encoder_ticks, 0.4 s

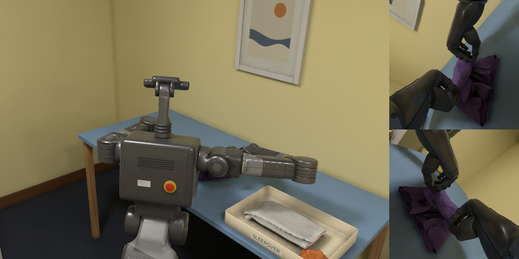R joints 8 90 -13 136 66 -20 1, 424 -231 832, 40 16 -90, 55 75 37, 0, tips 15 40 123, 21 53 126, 5 53 125, -13 54 122, -29 56 110. L joints 96 -9 -99 118 30 -115 96, 379 -115 833, 40 16 -90, -89 31 -34, 1, tips 15 -39 123, 21 -56 126, 4 -55 124, -13 -54 122, -29 -57 110. Torso joints 169. Base. Camera -1213 -326 1721, 91 14 -40, 17 -99 3
2139,3071,1905,3594,2794,1819,2056,0,15,40,123,21,53,126,5,53,125,-13,54,122,-29,56,110,3141,1945,921,3395,2393,735,3140,1,15,-39,123,21,-56,126,4,-55,124,-13,-54,122,-29,-57,110,169,0,0,2048

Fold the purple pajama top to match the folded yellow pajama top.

2139,3071,1905,3594,2794,1820,2056,27,15,26,124,21,67,125,4,68,125,-12,68,122,-27,70,109,3141,1945,921,3395,2393,736,3140,28,15,-26,124,21,-68,125,4,-68,125,-13,-68,122,-27,-70,109,169,0,0,2048
